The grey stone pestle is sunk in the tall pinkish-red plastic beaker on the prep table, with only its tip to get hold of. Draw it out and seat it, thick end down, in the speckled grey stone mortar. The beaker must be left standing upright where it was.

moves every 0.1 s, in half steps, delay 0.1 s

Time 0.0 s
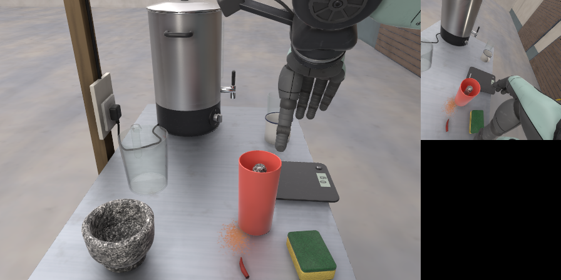C528 R528556360491600503534500594096t515488623i521606624m504606625r487607622l472604602e621515324

hold
Rm500498500
Ri498500500m500481499r500489501l500498501
Ri496500500m500456485r500458494l502476507
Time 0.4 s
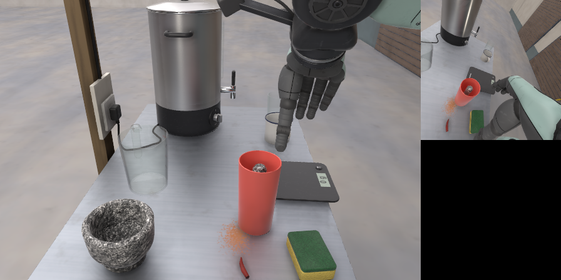C528 R528556360491600503534500594096t515488623i521606624m504605625r487606622l472604602e621515324

Ri495500500m502445462r502437467l506446496
Rm502459456r503449447l507439468
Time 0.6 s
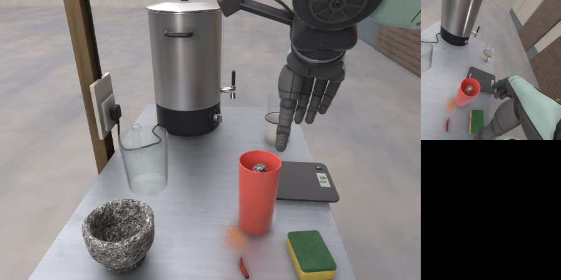C528 R528556360491600503534500594086t515488623i518605624m504573618r487577620l473589608e621515324

Ri498500500m502482469r502476456l505461455
Rr501496479l501489465
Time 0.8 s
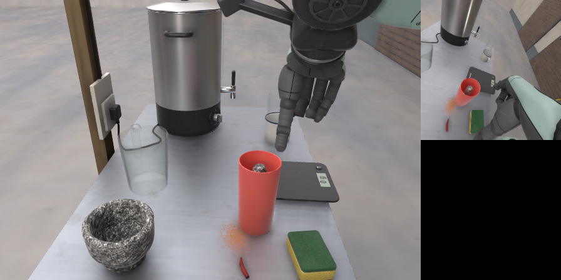C528 R528556360491600503535500594072t515488623i516604624m506546585r490540580l478541587e621515324

Rm500499494l500501483
Rt500501500i500499500m500500495r500501495
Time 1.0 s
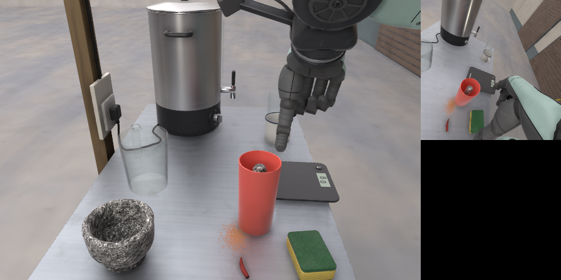C528 R528556360491600503535500594071t515488623i516605624m506544579r490539570l478539564e621515324

R500498504502498502500t500511501i500489501r500501496l501500497
R500496510504492504500t500514501i500488501
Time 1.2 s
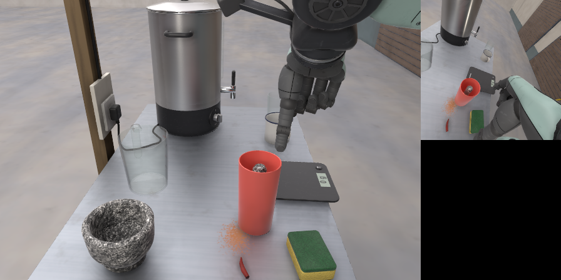C528 R528556360491600504534500594066t515491624i516601625m506544575r490540567l479539560e621515324

R502494518506488506500t500515501i500485501
R502494524508484506500t500513500i500486500
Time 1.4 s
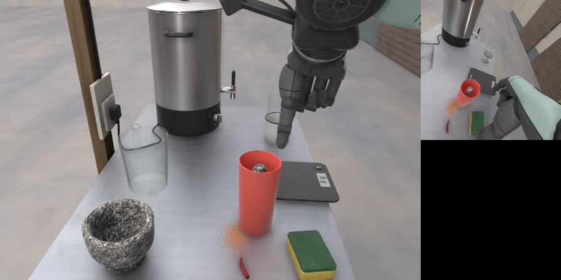C528 R528555361490599504532499595054t515499624i516594625m506544574r490540566l479539560e621515324

R502496528508482506500t500513500i500487500
R502498528510482508500t500513500i500488500
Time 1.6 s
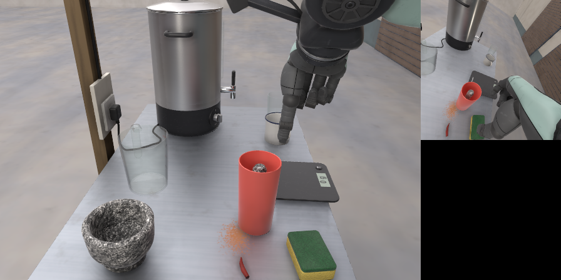C528 R528555363488599506528497596042t515507624i516584625m506544574r490540566l479539560e624515324

R502502528510482508500t500512500i500488500
R500506530510482508500t500510500i500488500
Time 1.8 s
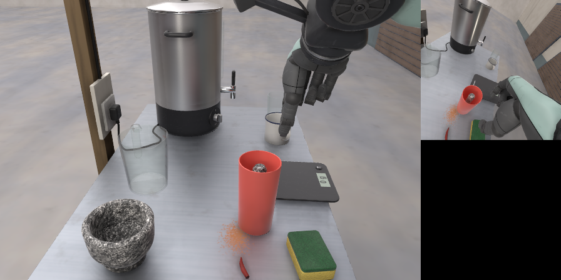C528 R528555366485599508523496597030t515515624i516577625m506544574r490540566l479539560e626515324

R500508530508480506500t500509500i500495500
R500512530508480506500t500502500i499496500
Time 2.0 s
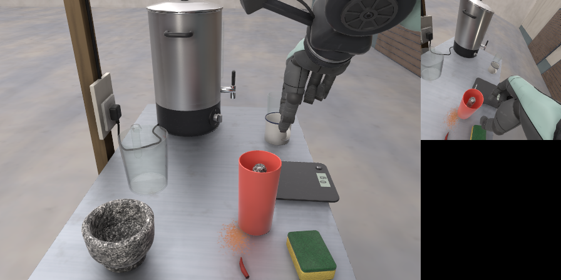C528 R528555368483598510517493598021t515521624i516570625m506544574r490540566l479539560e629515324

R502514530508480506500t500503500
R502520532510480506500t500502499i500496499
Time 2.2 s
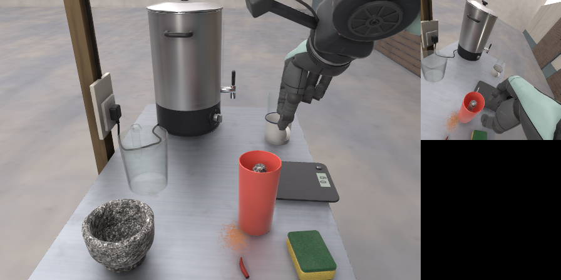C528 R528556371480597511512491599018t515523624i515569625m506544574r490540566l479539560e632515324

R502524532510480506500t501512497i502488497m500500498r500500498l500500498
R502528530510480504500t500504499i500495499m501500500r500500499l500500499
